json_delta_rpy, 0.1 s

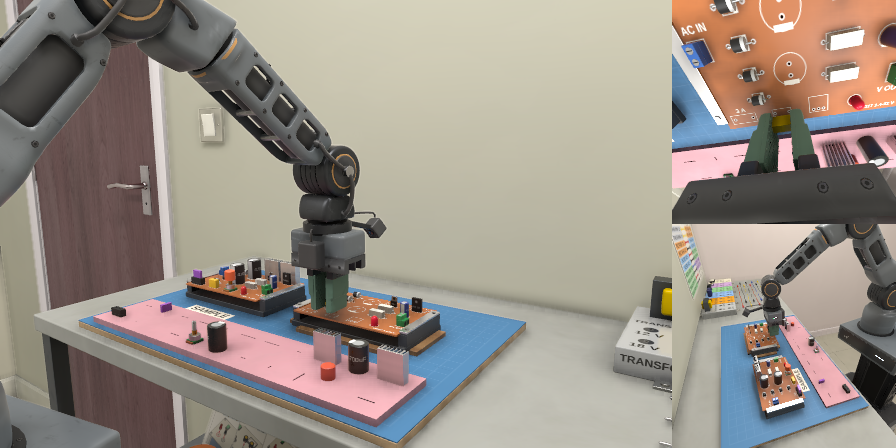R 512 -156 68, 0 0 -100, -17 -99 0, 17. Base. Camera -141 -496 306, 88 44 -17, 44 -90 -1

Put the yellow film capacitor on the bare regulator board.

{"arm": {"position": {"x": 0.3, "y": 0.1, "z": -0.9}, "grip": 0.00}}
